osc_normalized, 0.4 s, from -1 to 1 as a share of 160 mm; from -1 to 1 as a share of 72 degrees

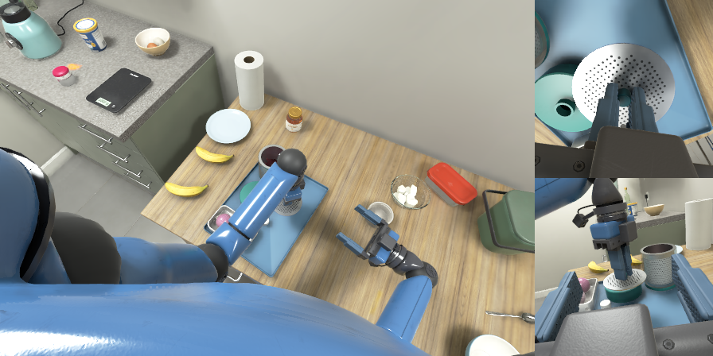R 402 -144 213, 39 91 13, 92 -39 1, 94. L 464 51 130, 1 0 -100, -86 -52 -1, 14. Base. Camera 94 17 917, 48 13 -87, 26 -97 0

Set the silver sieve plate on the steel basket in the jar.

[0.000, 0.000, 0.000, 0.000, 0.000, 0.000, -1.00, 0.148, 0.080, 0.183, 0.006, 0.000, 0.215, 1.00, 0.000, 0.000, 0.000]
